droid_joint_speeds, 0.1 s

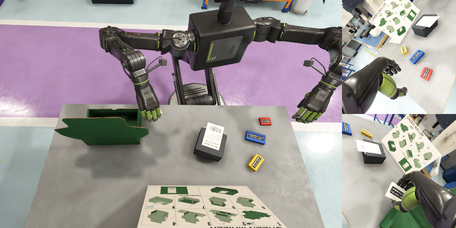R joints 67 105 -41 121 102 -72 12, 346 -410 960, 2 0 -100, 98 17 2, 45, tips 15 16 124, 21 76 125, 4 76 125, -13 76 121, -27 74 109. L joints 103 56 -82 101 101 -70 0, 493 194 952, 0 0 -100, -69 73 0, 51, tips 15 -14 124, 21 -80 125, 4 -80 125, -13 -80 121, -28 -83 109. Torso joints 252. Base. Camera 729 -443 1657, -45 13 -89, 25 97 2

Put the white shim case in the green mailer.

[0.03, 0.39, -0.44, -0.44, 0.14, 0.30, -0.47, 0.69, 0.000, 0.000, 0.000, 0.000, 0.000, 0.000, 0.000, 0.000, 0.000, 0.000, 0.000, 0.000, 0.000, 0.000, 0.000, 0.00, 0.00, 0.00, 0.00, 0.00, 0.00, 0.00, 0.46, 0.000, 0.000, 0.000, 0.000, 0.000, 0.000, 0.000, 0.000, 0.000, 0.000, 0.000, 0.000, 0.000, 0.000, 0.000, 0.000, 0.000, 0.000, 0.00]
